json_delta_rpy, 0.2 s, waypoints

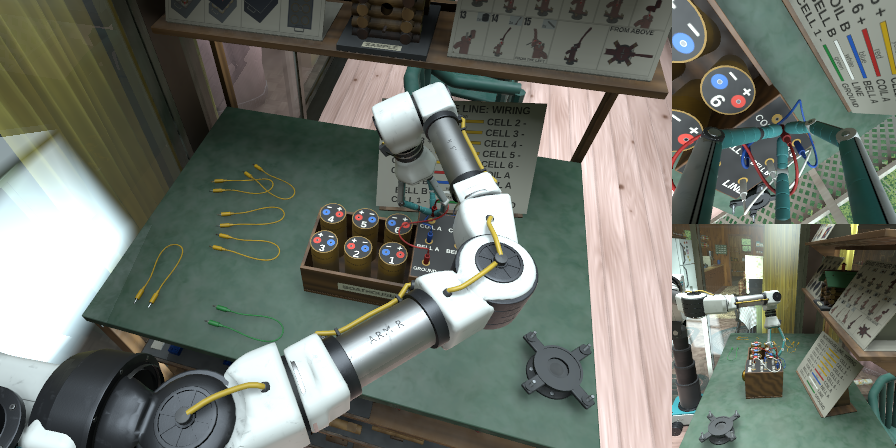R 622 -458 201, 12 -35 -93, 38 -85 37, 7, tips 0 -9 198, 9 3 199, -10 4 200. Base. Camera -65 -389 992, 60 14 -78, 19 -98 -3

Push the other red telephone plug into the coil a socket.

{"arm": {"position": {"x": 0.5, "y": -0.1, "z": -14.0}, "rotation": {"roll": 0.0, "pitch": -0.4, "yaw": 0.0}, "grip": 0.00, "thumb": {"thumb_x": 0.0, "thumb_y": 4.5, "thumb_z": -0.9}, "index": {"index_x": -13.6, "index_y": -5.2, "index_z": -4.8}, "middle": {"middle_x": 14.0, "middle_y": -5.9, "middle_z": -5.0}}, "base": {"forward": -0.1, "left": -0.1, "turn_left": 0.0}}
